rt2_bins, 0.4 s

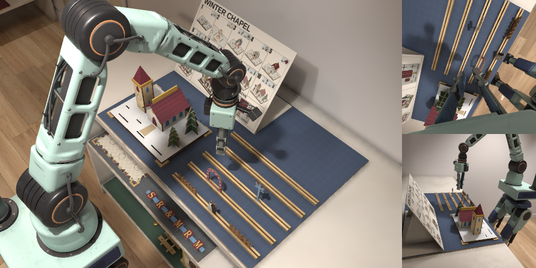R 481 -34 988, 0 0 -100, -79 -61 0, 22. Base. Camera -45 -543 1914, 42 48 -77, 75 -66 0

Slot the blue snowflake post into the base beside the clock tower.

0 137 72 120 127 128 69 214 128 128 128
